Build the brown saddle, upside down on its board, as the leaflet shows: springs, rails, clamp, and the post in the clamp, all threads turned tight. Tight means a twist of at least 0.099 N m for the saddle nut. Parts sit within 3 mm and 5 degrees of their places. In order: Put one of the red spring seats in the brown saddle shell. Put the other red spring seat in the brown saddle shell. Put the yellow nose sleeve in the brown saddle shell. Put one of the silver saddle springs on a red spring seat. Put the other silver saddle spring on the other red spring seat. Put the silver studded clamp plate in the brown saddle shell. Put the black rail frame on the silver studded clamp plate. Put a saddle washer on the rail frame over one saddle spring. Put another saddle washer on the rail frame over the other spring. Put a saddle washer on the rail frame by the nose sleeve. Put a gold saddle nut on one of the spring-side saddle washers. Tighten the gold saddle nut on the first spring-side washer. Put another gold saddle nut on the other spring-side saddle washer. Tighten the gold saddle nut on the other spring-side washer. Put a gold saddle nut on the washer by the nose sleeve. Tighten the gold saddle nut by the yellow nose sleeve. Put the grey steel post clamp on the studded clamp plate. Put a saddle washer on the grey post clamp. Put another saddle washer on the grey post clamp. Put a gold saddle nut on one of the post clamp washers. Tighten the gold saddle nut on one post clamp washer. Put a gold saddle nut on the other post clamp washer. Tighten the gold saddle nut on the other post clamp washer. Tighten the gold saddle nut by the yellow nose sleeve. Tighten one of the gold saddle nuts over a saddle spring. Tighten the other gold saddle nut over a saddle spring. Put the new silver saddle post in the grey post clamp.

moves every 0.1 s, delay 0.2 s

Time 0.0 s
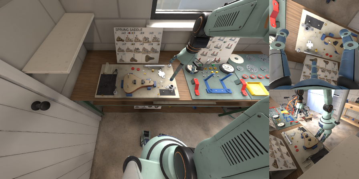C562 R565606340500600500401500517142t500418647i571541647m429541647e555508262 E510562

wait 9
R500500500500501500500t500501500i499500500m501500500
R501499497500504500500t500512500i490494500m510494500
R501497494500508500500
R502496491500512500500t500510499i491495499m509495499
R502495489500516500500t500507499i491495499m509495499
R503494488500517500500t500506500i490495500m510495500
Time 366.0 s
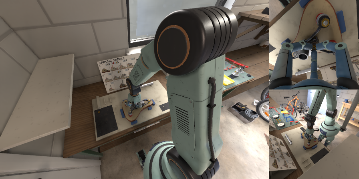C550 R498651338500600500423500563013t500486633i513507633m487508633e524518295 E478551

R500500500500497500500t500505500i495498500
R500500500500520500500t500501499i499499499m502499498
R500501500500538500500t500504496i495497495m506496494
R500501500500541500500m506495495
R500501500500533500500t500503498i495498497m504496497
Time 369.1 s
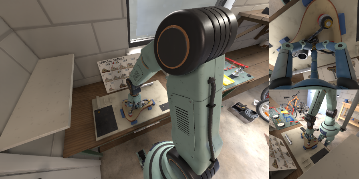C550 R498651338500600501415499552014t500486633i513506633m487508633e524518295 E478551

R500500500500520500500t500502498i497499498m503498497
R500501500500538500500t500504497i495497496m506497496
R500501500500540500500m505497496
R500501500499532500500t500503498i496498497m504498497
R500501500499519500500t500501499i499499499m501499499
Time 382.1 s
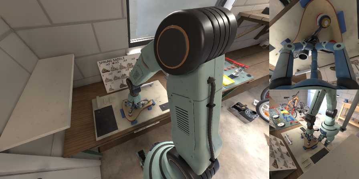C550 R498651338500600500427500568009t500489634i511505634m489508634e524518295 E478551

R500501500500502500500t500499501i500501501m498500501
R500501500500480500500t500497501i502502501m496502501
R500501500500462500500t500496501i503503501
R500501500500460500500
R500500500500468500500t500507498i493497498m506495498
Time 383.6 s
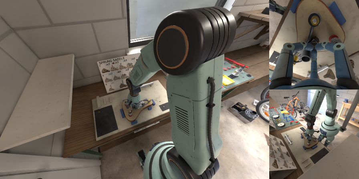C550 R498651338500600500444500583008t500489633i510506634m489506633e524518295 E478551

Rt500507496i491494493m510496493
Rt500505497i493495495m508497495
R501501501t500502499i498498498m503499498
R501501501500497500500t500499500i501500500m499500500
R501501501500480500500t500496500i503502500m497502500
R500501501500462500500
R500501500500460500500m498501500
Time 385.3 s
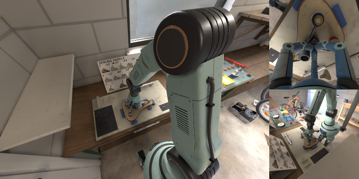C550 R498652338500600500440500580008t500489632i511505632m490507632e524518295 E478551

R500501500500462500500t500497501m497501501
R500500500500461500500i500500501
R500500500500468500500t500506499i496498500m505497499
R500500500500482500500t500506500
R500500500500498500500t500503500i495497500m502499500
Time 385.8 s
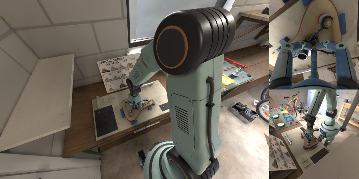C550 R498652338500600500415500552014t500486633i514508633m487507633e524518295 E478551

R500501500500520500500t500502498i496498498m504498497
R499501500500538500500t500504496i495497496m506497495
R500501500500540500500
R500501500500532500500t500503498i496499497m504497497
R500501500500519500500t500501499i498500499m501499499
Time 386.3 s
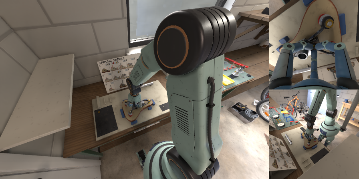C550 R498651338500600501422499563009t500488633i511506633m489507633e524518295 E478551

R500501500500503500500t500499500i500501500m499500500
R500501500500480500500t500497500i502502500m497501500
R500501500500462500500
R500501500500461500500i502501501
R500500500500469500500t500505500i495498500m505497500
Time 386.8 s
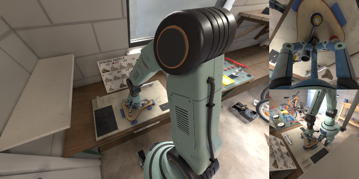C550 R498652338500600501434499575011t500487633i512507633m488507633e524518295 E478551

R500500500500483500500m505497500
R500500500500498500500t500505499i495497499
R500500500500520500500t500502498i497498497m503498497
R500500500500538500500t500504497i494496495m506496495
R500500500500539500500t500503497i495497495
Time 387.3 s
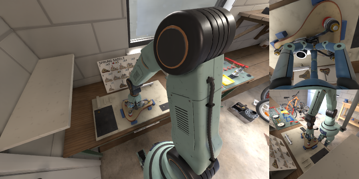C550 R498652338499600501408499540008t500489634i511506634m489507634e524518295 E478551

R500500500500532500500t500502498i496498497m504498497
R500501500500518500500t500501499i499499499m501500499
R500501500500502500500t500499500i501501500m499501500
R500501500500480500500t500497501i503502501m497502501
R500501500500462500500
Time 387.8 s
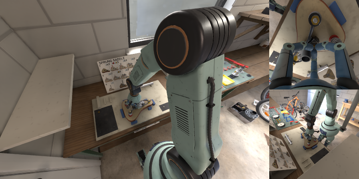C550 R498652338500600501444499583008t500489632i511506633m489506633e524518295 E478551

R500500500500461500500
R500500500500469500500t500506499i495497499m505497499
R500500500500482500500t500506499i495497499
R500500501500497500500t500501499i495497499m501499499
R500500501500520500500t500503497i496498496m504498496
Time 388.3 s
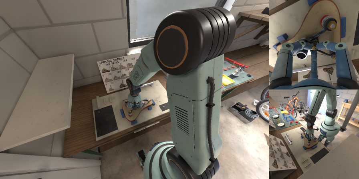C550 R498652338500600501410499543012t500487633i513507633m487507633e524518295 E478551

R500501500500538500500t500504496i495497495m506497495
R500501500500539500500t500504498m505497497
R500501500500532500500t500503498i496499497m503497498
R500501500500518500500t500501500i498500500m500499500
R500501500500502500500t500498500i501501501m498500500
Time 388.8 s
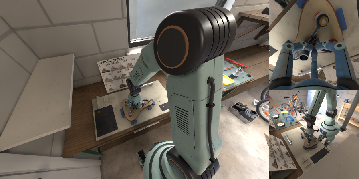C550 R498652338500600501427499569009t500489632i512506633m489507632e524518295 E478551

R500501500500480500500t500497500i502502501m497501500
R500501500500462500500
R500501500500460500500m499500500
R500500500500468500500t500505501i495498500m504498501
R500500500500482500500t500505501m504498501
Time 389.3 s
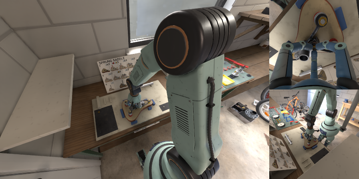C550 R498652338500600501429499570011t500487632i512506633m488507632e524518295 E478551

R500500500500497500500t500505500m499500500
R500500500500520500500t500502497i496498496m504498496
R499501501500538499500t500503496i495497495m506497495
R499501501500541499500t500502497
R500501501500532500500i495498497m504498498
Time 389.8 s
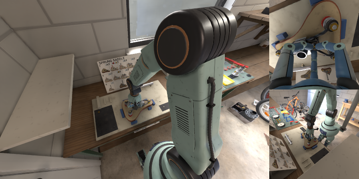C550 R498652338499600501409499542009t500489634i511506634m488507633e524518295 E478551

R500501500500517501500t500501500i498500500m501499500
R500501500500502500500t500499501i500502501m498500501
R500501500500481500500t500498501i502503501m497501501
R500501500500462500500m497501500
R500501500500460500500
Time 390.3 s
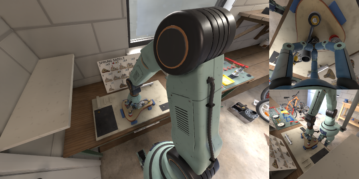C550 R498652338500600501443499582009t500488632i512505633m489507632e523518295 E478551

R500500500500469500500i494497499m504497500
R500500500500482500500t500501500i494497499
R500500500500497500500i494497499
R500500500500520500500t500503498i496498497m502499498
R501501500500538500500t500504497i494498495m504498496
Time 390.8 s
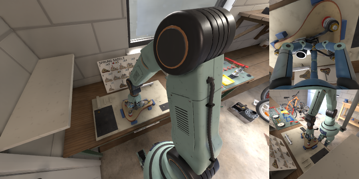C550 R498652338500600501408499540011t500486633i511506634m488507633e524518295 E478551

R501501500500540500500
R501500500500531500500
R500500500500519500500i494497495m505497496
Ri493496494m506496496
Rt500504498i492496494
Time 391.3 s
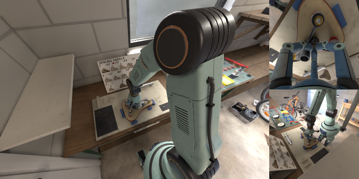C550 R498652338500600501440499580009t500488632i511506634m489507632e524518295 E478551

Ri492495494m507496495
Ri494496495m506497496
Rt500501500i498498499m502499499
R501500501500496500500t500499500i501500500m499501500
R501500501500479500500t500498500i502501500
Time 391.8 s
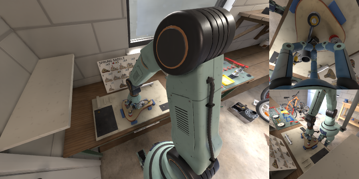C550 R498652338500600501445499583009t500488632i510506633m488506632e524518295 E478551

R501501500499463500500
R500501500499461500500
R500500500500469500500t500504501i499499500m504498501
R500500500500482500500m504498500
R500500500500497500500t500505500i499499499m504498500
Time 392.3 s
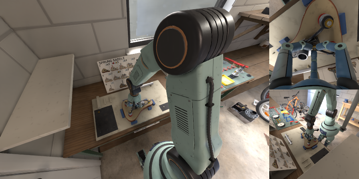C550 R498652338500600500415500552012t500486632i512507633m488507632e523519295 E478551

R500500500500520500500t500502497i494496496m505497496
R499501500500538500500t500502497
R499501500500540500500
R500501500500533500500i496499498m503498497
R500501500500519500500t500501500i499501500m501499500
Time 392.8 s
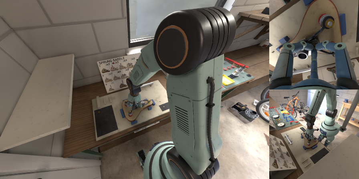C550 R498652338500600500422500562008t500489632i511505632m489506633e524518295 E478551

R500501500500503500500t500499501i502502501m499501501
R500501500500480500500t500498501i503502501m497501501
R500501500500462500500
R500501500500462500500t500498500i501501500
R500500500500469500500t500505500i495498500m505497500
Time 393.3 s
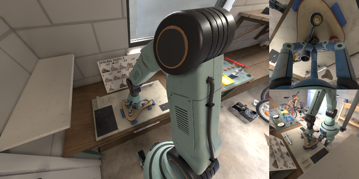C550 R498652338500600500433500575010t500488632i512506633m489506633e523519295 E478551

R500500500500483500500
R500500500500497500500t500501500m501500499
R500501500500519500500t500502497i496498496m505498495
R500501500500538500500t500503496i495497495m506497494
R500501500500540500500m506496496
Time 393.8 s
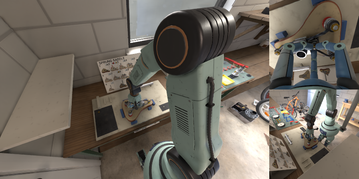C550 R498652338500600500408500539009t500488634i511506634m488506635e523518295 E478551

R500501500500532500500t500503499i496499498m504497498
R500501500500518500500t500501500i498500500m501499500
R500501500500503500500t500498501i501501501m498500501
R500501500500480500500i502502501m497501501
R500501500500462500500
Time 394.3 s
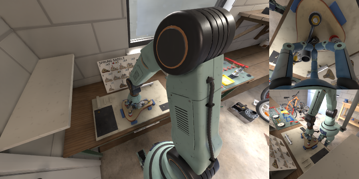C550 R498652338500600500444500583008t500489632i512505632m490507632e524518295 E478551

R500501500500460500500t500498500m498501500
R500500500500468500500t500505500i495498500m505497500
R500500500500482500500
R500500500500498500500t500503500i494498499m501499499
R500501500500520500500t500503497i494497495m505497495
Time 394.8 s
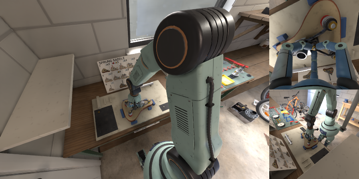C550 R498652338500600500412500547013t500486633i513507633m487508633e524519295 E478551

R500501500500538500500
R500501501500540500500i495497495
R500500501500533500500t500502498i496498497m504498498
R500500500500518500500t500501500i498500500m501499500
R500500500500502500500t500499500i500501500m498501500
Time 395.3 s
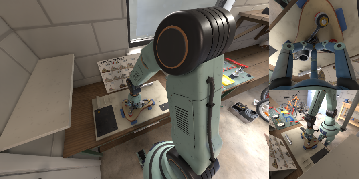C550 R498652338500600500432499573009t500488633i512505633m489507633e524518295 E478551

R500501500500480500500t500497500i502502500m497501500
R500501500500463500500
R500500500500461500500m499500500
R500500500500468500500t500505500i494498499m504498500
R500500500500482500500i494498499
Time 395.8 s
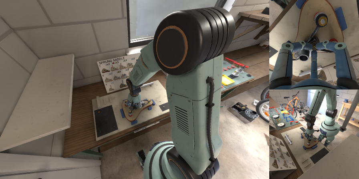C550 R498652338500600500423499564014t500486633i513507633m487508633e524519295 E478551

R500500500500497500500t500505500i495497499m504498500
R500500500500520500500t500502498i497498497m503498498
R500501501500538500500t500503497i495497496m505497496
R500501500500539500500
R500501500500532500500t500502498i496498497m503498497
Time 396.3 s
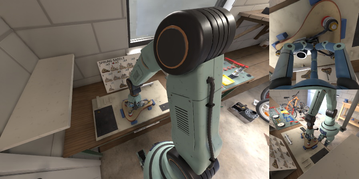C550 R498652338500600501410499543008t500489634i511506634m489507634e524518295 E478551

R500501500500518500500t500501500i499499500m501500500
R500500500500503500500t500499500i501501500m499501500
R500500500500480500500t500497501i503502501m497502501
R500501500500462500500i502501500
R500501500500461500500t500498500i502501500
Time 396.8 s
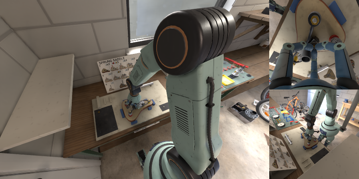C550 R498652338500600501443499582008t500489632i511506633m489506633e524518295 E478551

R500500500500469500500t500506500i494497499m505497500
R500500500500483500500t500506499i495497499m505497499
R500500501500498500500t500500499i495497499m505497499
R500500501500520500500t500503496i495497495m505497495
R500501500500538500500
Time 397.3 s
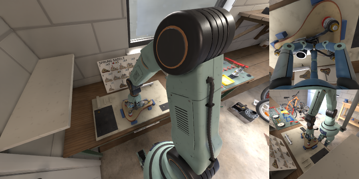C550 R498652338500600501408499539010t500488634i511506634m488507634e524518295 E478551

R500501500500539500500t500504498m504497496
R500501500500532500500t500503499i496499498m503498498
R500501500500517500500t500501500i499500500m501499500
R500501500500502500500t500498500i501501501m498500501
R500501500500480500500t500497500i502501501m498501501
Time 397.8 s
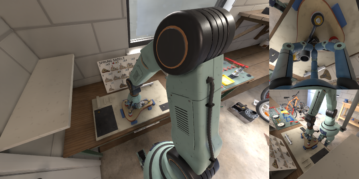C550 R498652338500600501441499580008t500489632i511505632m490507632e523518295 E478551

R500501500500462500500
R501501500500461500500
R501500500500469500500t500504501i499501500m500499500
R500500500500482500500m500499500
R500500500500497500500t500505501
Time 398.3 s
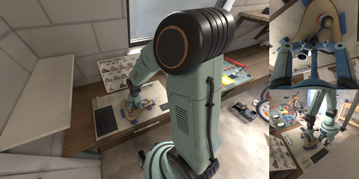C550 R498652338500600501418499558012t500486632i513506633m488508633e524518295 E478551

R500500500500520500500t500501499i496498498m504498498
R499500501500538500500t500502497i494496496m506497496
R499501501500540500500t500503497i493496496m506497496
R500501500500531500500m505497498
R500501500500517500500t500504498i493499497m505497497
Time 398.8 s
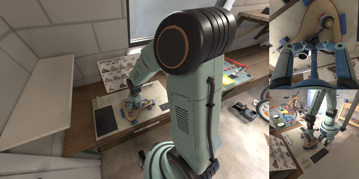C550 R498652338500600501418499557009t500489633i512506633m489507633e524518295 E478551

R500501500500506500500t500504498m505496497
hold
hold
Ri494499497m504497497
R500501501500496500500t500501499i498500499m501499499
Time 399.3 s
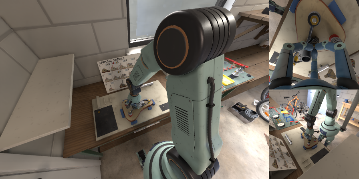C550 R498652338500600501445499584008t500489632i511505632m490507632e524518295 E478551

R500501501500478500500t500499500i501500500m499501500
R500501500500461500500t500498500i502501500m498501500
R500501500500461500500t500498500
R500501500500468500500t500500501i500501501m501498501
R500500500500482500500t500504498i494498497m504497497
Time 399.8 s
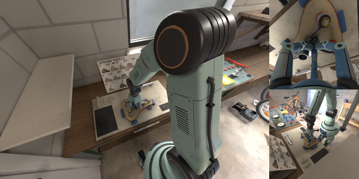C550 R498652338499600501423499563009t500488632i512505632m489507632e524518295 E478551

R500500500500498499500i494498497
R500500500500520499500m505497497
R500500500500538500500m505497497
R500501500500540500500t500504497i494497496m506496496
R500501500500532500500t500503498i495498497m504497497
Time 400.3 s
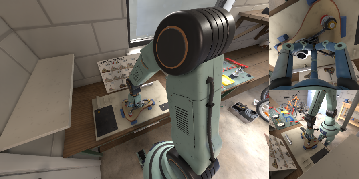C550 R498652338500600501417500556010t500488632i512506632m489507632e523518295 E478551

R500501500500517500500t500501499i498499499m501499499
R500501500500502500500t500499500i501501500m499500500
R500501500500480500500m499501500
R500500500500462500500t500499500
R500500500500461500500
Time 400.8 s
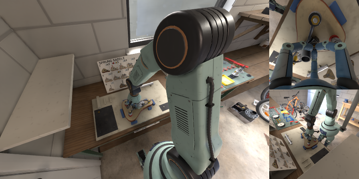C550 R498652338500600501440500580010t500488632i512506632m489507632e523518295 E478551

R500500500500468500500t500504500i496499500m504497500
R500500500500482500500
R500500500500498500500t500504500i496498500
R500501500500520500500t500501499i498499498m503498498
R500501500500538500500t500503497i496498496m505497495
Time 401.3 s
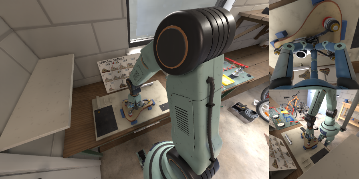C550 R498652338500600501407500538008t500489633i511506633m490507633e523518295 E478551

R500501500500541500500m505496496
R500501500500532500500t500502499i496498498m503497498
R500501500500518500500t500501500i499499500m501499500
R500501500500503500500t500499501i501500501m499501501
R500501500500480500500t500497500i503501500m498502500
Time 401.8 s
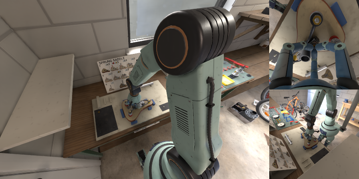C550 R498652338500600501442499582008t500489632i511506632m490506633e523518295 E478551

R500501500500462500500
R500501500499460500500t500498500i502501500m498501500
R500500500500468500500t500505500i496498500m504497500
R500500500500483500500t500505500i496498500m504497500
R500500500500498500500t500505500i496498500m502498500
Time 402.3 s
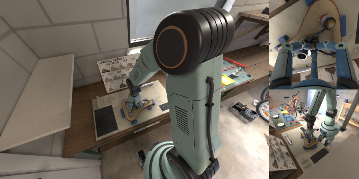C550 R498652338500600500411500546013t500486632i513507632m488508633e523519295 E478551

R500500500500520500500t500502497i497498497m504497496
R500501500500538500500t500503497i495498496m505497495
R499501500500540500500
R500501500500532500500t500502498i496499497m504497497
R500501501500519500500t500501500i499500500m501499500
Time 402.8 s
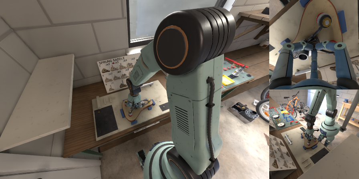C550 R498652338500600501427500568009t500488632i512505633m489507633e524518295 E478551

R500501500500503500500t500499501i501501501m499500501
R500501500500480500500t500498501i502502501m497501501
R500501500500462500500
R500501500500461500500t500498500
R500500500500469500500t500505500i495498500m505497500
